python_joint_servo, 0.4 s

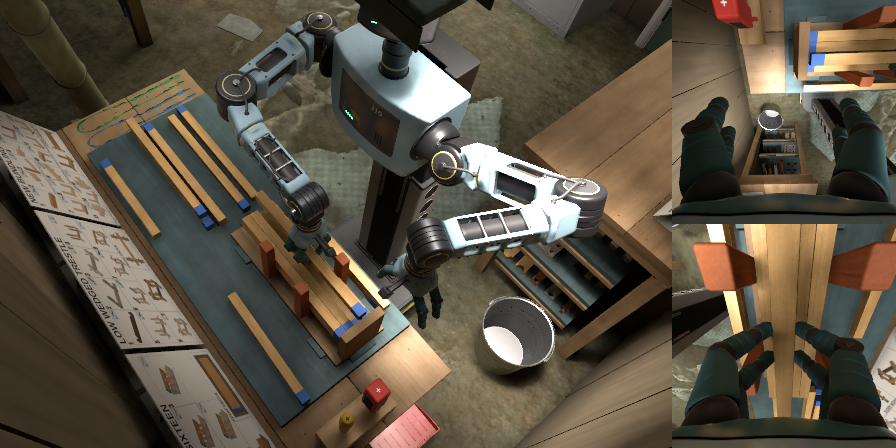R joints 91 -3 -96 87 91 -84 90, 374 109 199, 0 0 -100, 100 -1 0, 19, tips 19 -17 131, 19 17 131, -19 17 131, -19 -18 131. L joints 27 115 -10 123 -61 93 -67, 332 381 372, 0 0 -100, -5 -100 0, 112, tips 19 66 131, 19 -66 131, -19 -66 131, -19 66 131. Torso joints 804. Base. Camera 764 591 1414, -35 -35 -87, -77 64 5
right.servo_j([1.588, -0.050, -1.683, 1.517, 1.595, -1.460, 1.572])
right.gripper.move(0.019)
right.move_thumb(0.019, -0.017, 0.131)
right.move_index(0.019, 0.017, 0.131)
right.move_middle(-0.019, 0.017, 0.131)
right.move_ring(-0.019, -0.018, 0.131)
left.servo_j([0.472, 2.002, -0.174, 2.144, -1.073, 1.626, -1.177])
left.gripper.move(0.112)
left.move_thumb(0.019, 0.066, 0.131)
left.move_index(0.019, -0.066, 0.131)
left.move_middle(-0.019, -0.066, 0.131)
left.move_ring(-0.019, 0.066, 0.131)
torso.move(0.804)
base.move(0.000, 0.000, 0.000)

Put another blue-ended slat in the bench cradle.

right.servo_j([1.505, -0.071, -1.763, 1.481, 1.520, -1.378, 1.569])
right.gripper.move(0.004)
right.move_thumb(0.019, -0.007, 0.127)
right.move_index(0.019, 0.002, 0.124)
right.move_middle(-0.019, 0.000, 0.124)
right.move_ring(-0.019, -0.002, 0.124)
left.servo_j([0.475, 2.003, -0.177, 2.146, -1.073, 1.625, -1.177])
